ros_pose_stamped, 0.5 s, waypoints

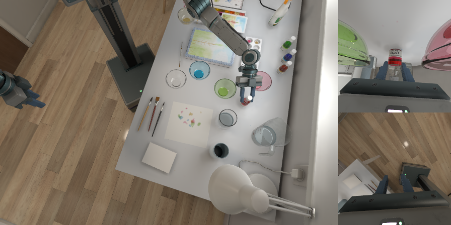R 449 -379 335, -1 0 -100, -97 -24 0, 36. L 760 425 50, 72 -33 -60, 42 91 0, 36. Camera 868 -22 887, -27 8 -96, 45 89 -6
right_pose: {position: {x: 0.4489, y: -0.3787, z: 0.3355}, orientation: {x: 0.787, y: -0.616, z: -0.004, w: 0.000}}
right_gripper: {position: 0.0358}
left_pose: {position: {x: 0.7595, y: 0.4249, z: 0.0497}, orientation: {x: 0.193, y: 0.874, z: -0.095, w: 0.435}}
left_gripper: {position: 0.0364}

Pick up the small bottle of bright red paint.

right_pose: {position: {x: 0.4515, y: -0.4038, z: 0.3363}, orientation: {x: 0.748, y: -0.657, z: 0.007, w: -0.094}}
left_pose: {position: {x: 0.7585, y: 0.4247, z: 0.0740}, orientation: {x: 0.193, y: 0.875, z: -0.095, w: 0.434}}
left_gripper: {position: 0.0305}
